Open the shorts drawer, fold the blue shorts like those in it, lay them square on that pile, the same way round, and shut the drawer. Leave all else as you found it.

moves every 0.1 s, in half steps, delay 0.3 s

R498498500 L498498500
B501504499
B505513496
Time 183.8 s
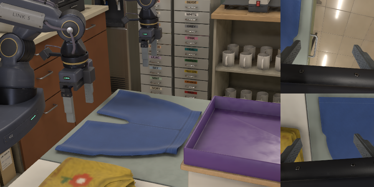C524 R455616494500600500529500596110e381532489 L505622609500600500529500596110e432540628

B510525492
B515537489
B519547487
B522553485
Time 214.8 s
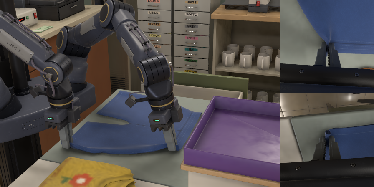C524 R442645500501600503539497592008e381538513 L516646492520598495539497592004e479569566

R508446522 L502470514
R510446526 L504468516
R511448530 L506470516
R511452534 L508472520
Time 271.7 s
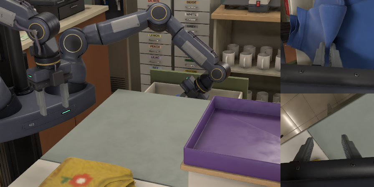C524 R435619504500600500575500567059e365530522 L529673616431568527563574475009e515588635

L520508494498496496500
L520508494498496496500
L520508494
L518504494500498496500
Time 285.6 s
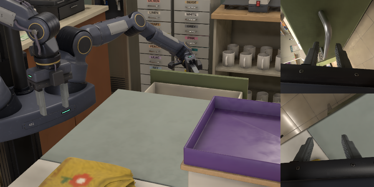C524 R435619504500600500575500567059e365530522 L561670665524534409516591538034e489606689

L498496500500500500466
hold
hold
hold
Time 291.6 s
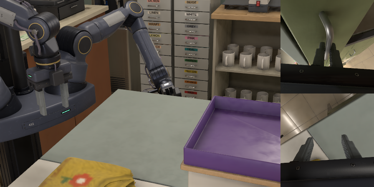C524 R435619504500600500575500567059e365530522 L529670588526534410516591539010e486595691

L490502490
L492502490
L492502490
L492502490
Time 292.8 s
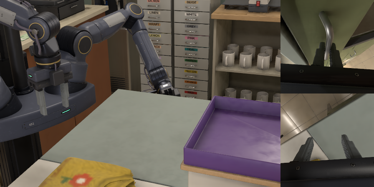C524 R435619504500600500575500567059e365530522 L528670586526534410516591539010e487597691

hold
hold
L498498500
hold
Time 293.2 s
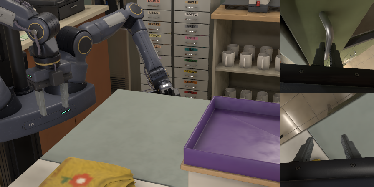C524 R435619504500600500575500567059e365530522 L528670586526534410516591539010e487597691

hold
hold
L498498500500500500524
hold
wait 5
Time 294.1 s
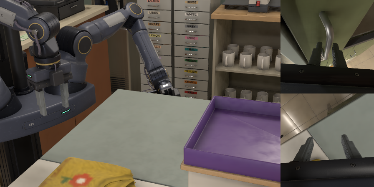C524 R435619504500600500575500567059e365530522 L528670586526534410516591539034e487597691

hold
hold
hold
L496498500
L496498498500502500500
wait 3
L492494514
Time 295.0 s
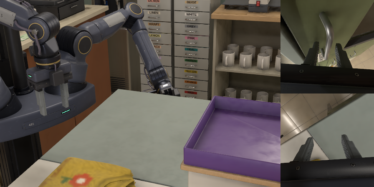C524 R435619504500600500575500567059e365530522 L528670586525534409516591539034e487597691

L489492528
L485484542502500498500
L483476550504502498509
L477468558510506500500
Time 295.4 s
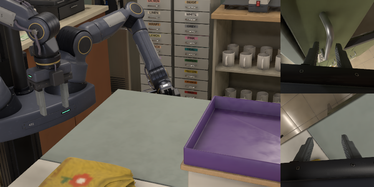C524 R435619504500600500575500567059e365530522 L528669587525534409516591539034e487596691

L473460560516512500516
L475454558520514498500
L483454554520514500506
L493454550522514502500
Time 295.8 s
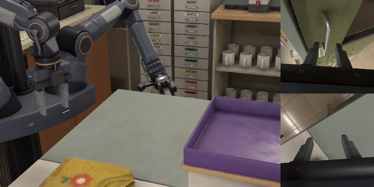C524 R435619504500600500575500567059e365530522 L524665597524537410517589542036e481584692

L503456544524514502505
L509458544526512502500
L509460542526512502506
L509460544526512502500
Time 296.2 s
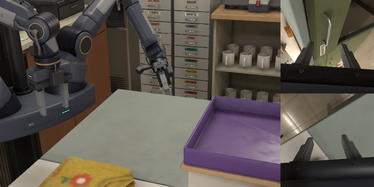C524 R435619504500600500575500567059e365530522 L521655610514553416523581555061e476556680

L509460542526512504506
L509460540526512504500
L511460538526512502505
L511464534524510502500
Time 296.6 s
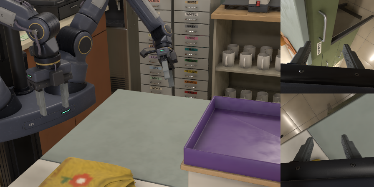C524 R435619504500600500575500567059e365530522 L524646620506568427527569567072e472543668

L511466532522510502500
L508474526518508502500
L504480518514506502500
L500488508
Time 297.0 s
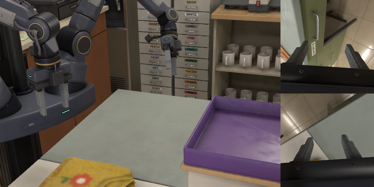C524 R435619504500600500575500567059e365530522 L526639626500579439531558575078e469538663

L500494504504502500503
hold
L498498500500500500500
hold
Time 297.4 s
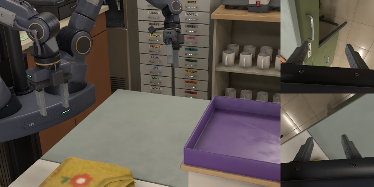C524 R435619504500600500575500567059e365530522 L528635630497585448534550580078e468536660

hold
hold
hold
hold
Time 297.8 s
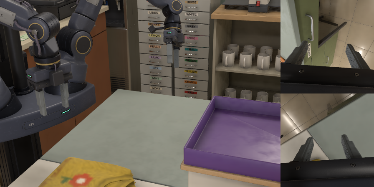C524 R435619504500600500575500567059e365530522 L528635630497585448534550580081e468536659

hold
hold
hold
hold
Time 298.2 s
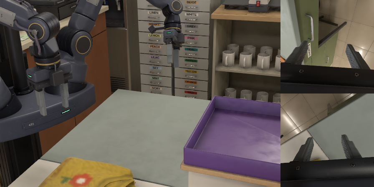C524 R435619504500600500575500567059e365530522 L528635630497585448534550580081e468536659

hold
hold
hold
hold
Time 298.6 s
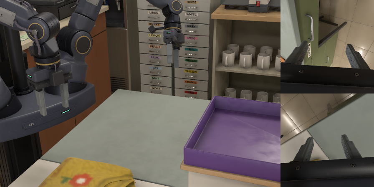C524 R435619504500600500575500567059e365530522 L528635630497585448534550580081e468536659

done
